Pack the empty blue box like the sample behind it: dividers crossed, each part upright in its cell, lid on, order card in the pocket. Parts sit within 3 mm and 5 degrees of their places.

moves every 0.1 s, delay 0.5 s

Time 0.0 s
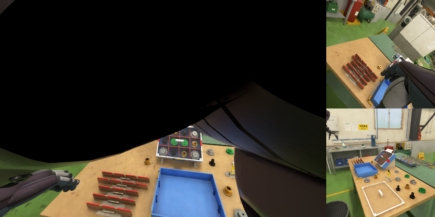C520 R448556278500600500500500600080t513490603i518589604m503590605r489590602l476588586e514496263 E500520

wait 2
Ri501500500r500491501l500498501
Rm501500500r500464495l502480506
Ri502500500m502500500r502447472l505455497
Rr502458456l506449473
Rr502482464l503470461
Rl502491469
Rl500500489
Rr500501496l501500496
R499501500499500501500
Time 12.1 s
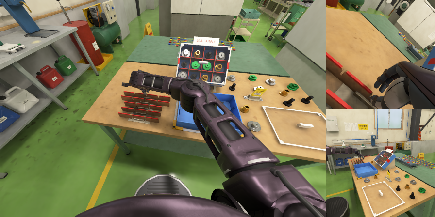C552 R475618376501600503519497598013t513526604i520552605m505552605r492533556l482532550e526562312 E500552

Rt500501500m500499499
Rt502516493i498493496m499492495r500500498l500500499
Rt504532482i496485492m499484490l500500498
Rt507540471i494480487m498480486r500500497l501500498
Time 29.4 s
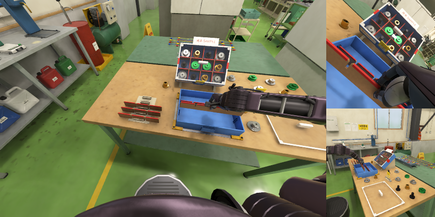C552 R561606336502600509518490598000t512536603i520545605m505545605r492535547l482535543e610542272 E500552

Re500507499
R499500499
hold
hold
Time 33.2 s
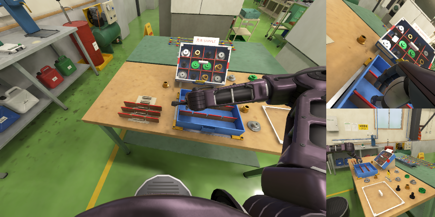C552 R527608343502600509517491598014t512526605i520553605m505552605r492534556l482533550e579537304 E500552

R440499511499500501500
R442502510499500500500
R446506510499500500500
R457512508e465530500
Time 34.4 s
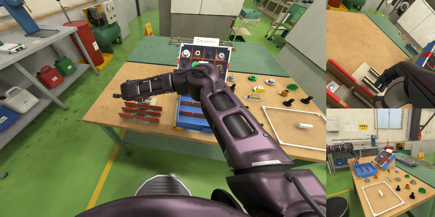C552 R471614355501600503518497598014t512526605i520553605m505552605r492534556l482533550e529550314 E500552

hold
R500500499
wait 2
R500507500
R501514500t500506500i500494500m500496500e501521500
R500519500e502529499
R500518500t500506500i500494500m500495501e502528498
R500511499t500506500i500494500m500495501e500517499
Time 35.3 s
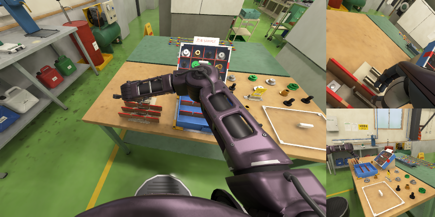C552 R471614355500600503518497598014t512526605i520553605m505552605r492534556l482533550e530550314 E500552

R500504499t500506500i500494500m500495500
Rt501509497i498494498m500496498
Rt504526486i496486493m499488492r499500498l500500498
Rt507539473i494480488m498481487
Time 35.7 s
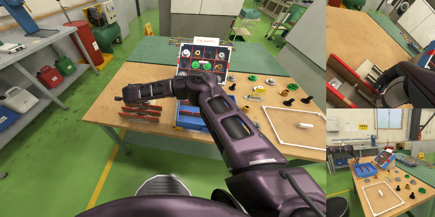C552 R471620355501600503518497598005t512531605i520548606m505549605r492534556l482533550e530559314 E500552

Rt508543468i493478486m497480487r500500497l500500498
Rt507541469l501500498
Rm498480487r500500498
Rt508540470m498480486r500500498l501500498
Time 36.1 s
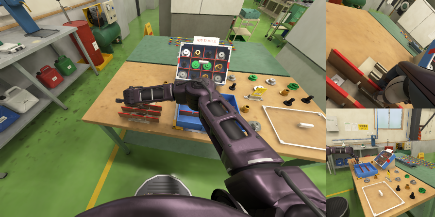C552 R471621355500600504518496598000t512533605i521545606m507545605r492534555l482533550e531560314 E500552

R500493499
R500483499i494476486r500500498l500500498
R503470499500499500500e506476503
R509458498500497500500r500500498l500500498
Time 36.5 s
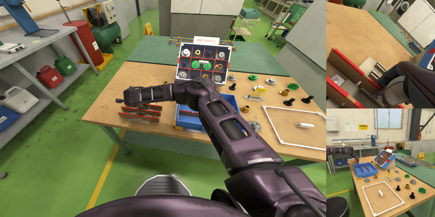C552 R471622355500600503518496598000t512535604i520545606m505545605r492534552l483533547e531560314 E500552

R521455497500492500500
R535464495500486500500e545456500
R545477494500482500500e555462496
R550488493499480499500r500501499l500501499e562476491
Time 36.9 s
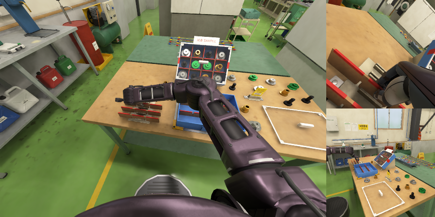C552 R471618355500600503518497598000t512535604i520545606m505546605r492533550l483533545e532556314 E500552

R550496493499480500500e563492487
R550498494500480500500
R549498493500480500500
R549497493500480500500r499501499l500501500
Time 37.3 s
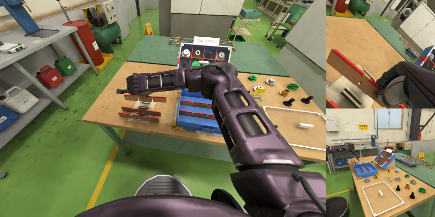C552 R481603354500600504505496600000t512536604i520545606m505546605r492533549l482533544e548541314 E500552

R548498493499480500500
R548498494499480499500e545495469
R549498494500480499500e542493466
R549498494500480500500
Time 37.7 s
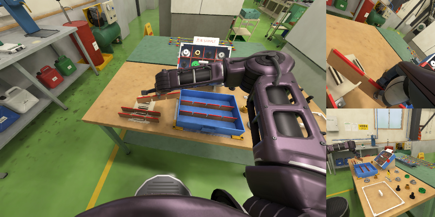C552 R501601352499600504477496597000t512536604i520545606m505546605r492534548l482534543e573539308 E500552

R548498494500480500500
R549497494500480500500
R549497494500479499500
R548498494500479500500
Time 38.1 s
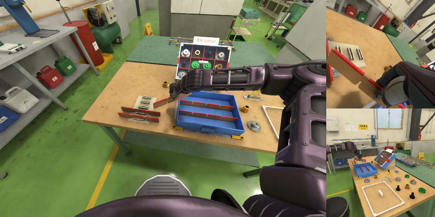C552 R523600349498600503449497586000t512536604i520545606m505546605r491535547l482535543e591537295 E500552

R548498493500479500500
R548498493500479500500
R548498493500479499500
R548499494500479499500
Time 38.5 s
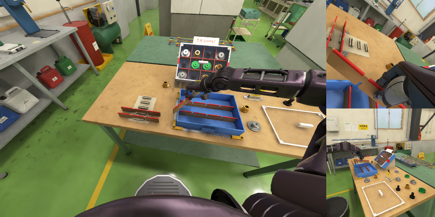C552 R542599347497600502428496569000t512536604i520545606m505546605r491535547l482535543e603539283 E500552

R547501494500480500500e501504499
R544504494500481500500
R536509495500484499500
R523515497500489499500
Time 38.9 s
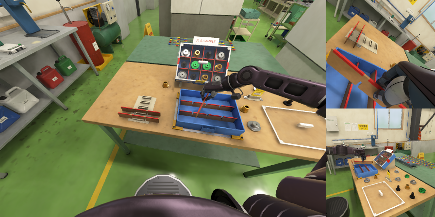C552 R562599344496600501412496547000t512536604i520545606m505546605r491535547l482535543e609545275 E500552

R511515499500494499500
R503508499
hold
hold
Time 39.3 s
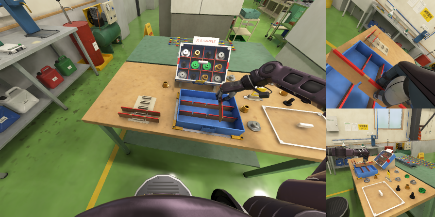C552 R578600342495600500403496526000t512536604i520545606m505546605r491535547l482535543e609547274 E500552

hold
hold
hold
hold
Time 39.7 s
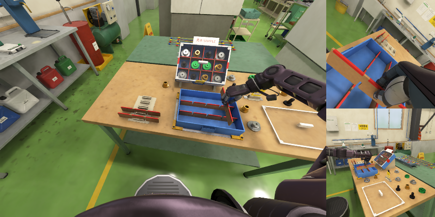C552 R582604342496600500402496518000t512536604i520545606m505546605r491535547l482535543e608549276 E500552

R498499500
Rt509539471i494476486r500501500
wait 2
R500502499500501502500
R500505498501502504500
R500507498501502504500
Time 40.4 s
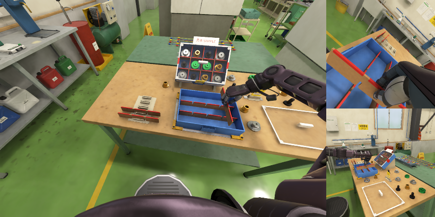C552 R582604342496600500402496518000t512536604i520545606m505546605r491535547l482535543e608549276 E500552

R500508499
R499511499
R499513499
R499514499500500500500
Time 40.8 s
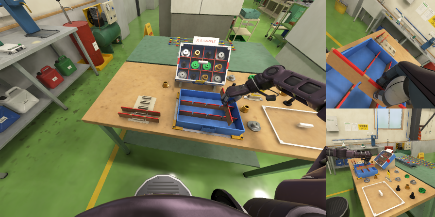C552 R582605342494600500402494519000t512535604i520545606m506546605r491536547l482535543e609550275 E500552

R499513499
R499508499
hold
hold
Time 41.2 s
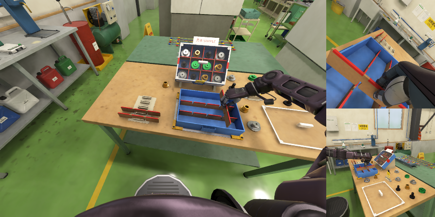C552 R582609342492600501402492520000t512535604i520545606m506546605r491536547l482535543e608552276 E500552

R499493499
R499487499
R499482499
R499481499
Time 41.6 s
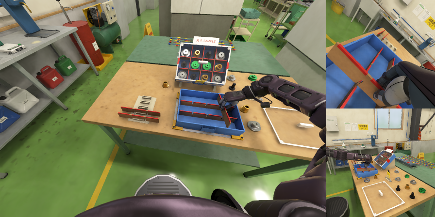C552 R583613342492600501402492520000t512535604i520545605m506546605r491536547l482535543e608553276 E500552

R499481499
R499484499
R499490499e501494500
R499495500
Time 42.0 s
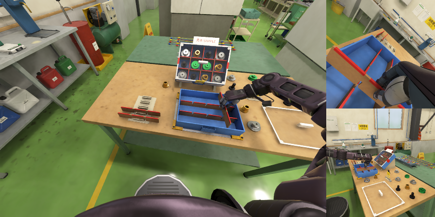C552 R582609342492600501402492520000t512535604i520545605m506546605r491536547l482535543e608552276 E500552

hold
hold
hold
R499504499500501501500
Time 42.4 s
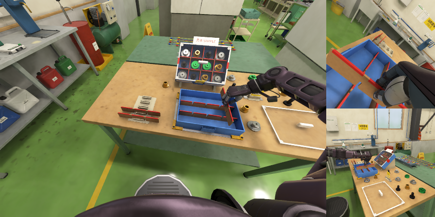C552 R583603342492600501402492520000t512535604i520545605m506546605r491536547l482535543e609550275 E500552

R500509500501502501500
R500511500501502501500
R500511500501502501500
R499512499
R499513499
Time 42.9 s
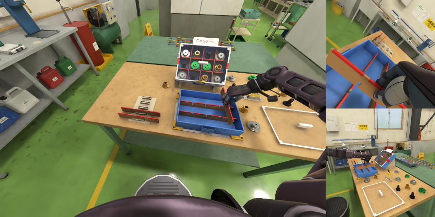C552 R582604342491600501403491521000t512535604i520545605m506546605r491536547l482535543e609550275 E500552

R499514499
R499513499
R499508499
hold
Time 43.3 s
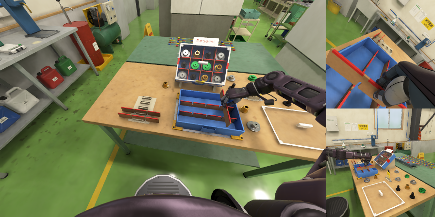C552 R583610342490599502403490523000t512535604i520545605m506546605r491536547l482535543e609552275 E500552

hold
R499507499
R499514500
R499518500
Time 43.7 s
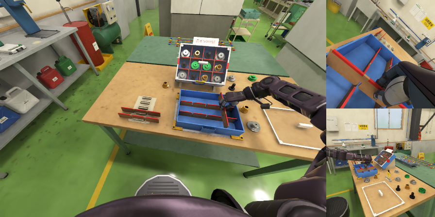C552 R583614342490599502403489523000t512535604i520545605m506546605r491536547l482535543e608554275 E500552

R499516500t507531481i495481490m498484490
R499512499t502512495i498493497m499494497
R499508499t500499500i500501500m500501500
Rt500497500i500503500m500503500
Rt500496500i500505500m500505500
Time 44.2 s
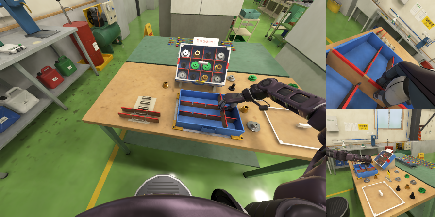C552 R583619342490599502403490523000t512535604i520545605m506546605r491536547l482535543e608556276 E500552

Rt501493500i500507500m500507500r500500501l500498502
Ri500505500m500504500r500498505l500498505
Rr500499504l500500504
R499494499l500500502
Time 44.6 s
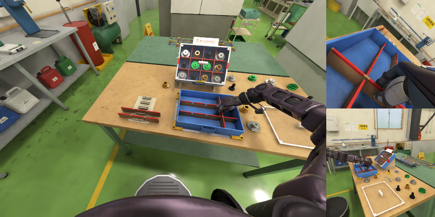C552 R583623342490599502403490523002t511533604i520547606m506548605r491536547l482535543e607558277 E500552

R499483499r500500502l500500501e503490497
R493471501500502499500l500500501e505485494
R480463503500507499500r500500502l501500501e506482492
R466468505499512500500r500500502l501500501e505484493
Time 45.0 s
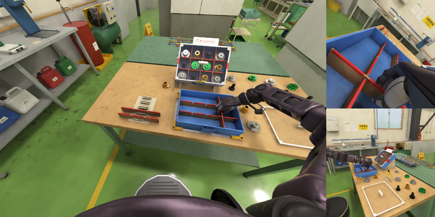C552 R583623342490599502403490523014t512527604i520553606m506553605r492534550l482533546e607558277 E500552

R454482507499517500500l500500501
R447495509499520500500l500500501
R445499510500521500500r500500501
R445499510500521499500e488484519
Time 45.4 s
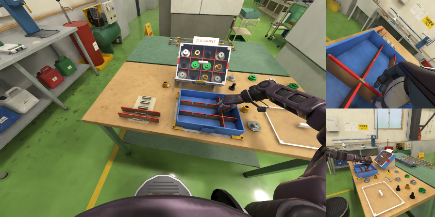C552 R580612343491600503404490527015t512526604i520553606m506553605r492534553l482534548e609552275 E500552

R444499509499522499500e483475524
R446498508499521500500e476471530
R450499505499519501500e476476527
R453499503499517500500e479494524
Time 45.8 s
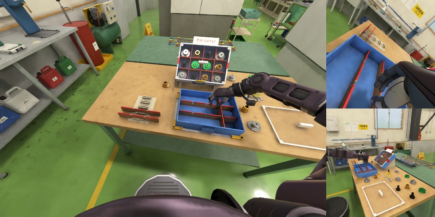C552 R564608346492600503412491547015t512526604i520553606m506553605r492534554l482533549e608548276 E500552

R451500501499519500500e481511523
R448499502500521500500e475515527
R445498501501522500500
R444498500501522500500
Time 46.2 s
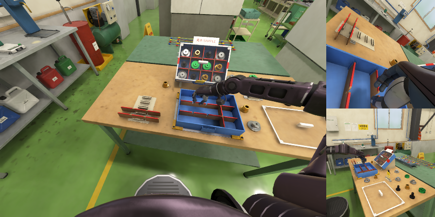C552 R543608349494600504428493569015t512526604i520553606m506553605r492534555l482533549e600538287 E500552

R445499497500522500500
R445499495499521500500e447503530
R445499493499521500500e440497527
R444499491500521499500e433490523
